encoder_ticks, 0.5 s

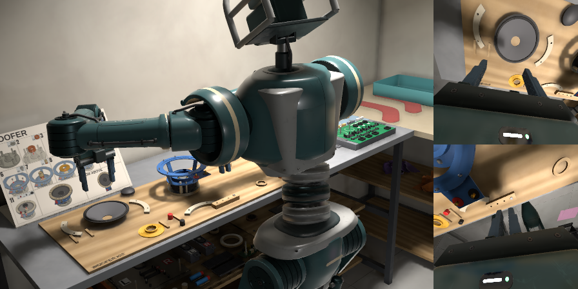R joints 82 29 -96 110 -89 83 -88, 350 -62 118, -19 3 -98, -19 -98 1, 13. L joints 93 58 -101 95 -89 81 -143, 482 315 157, 1 -1 -100, -1 -100 1, 77. Torso joints 447. Base. Camera -816 885 776, 73 -58 -36, -63 -77 -6
2986,2373,953,3297,1039,2992,1046,13,3105,2706,904,3131,1036,2971,419,77,447,0,0,2048

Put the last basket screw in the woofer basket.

2919,2376,892,3309,958,2953,948,13,3105,2706,903,3131,1035,2971,419,77,447,0,0,2048
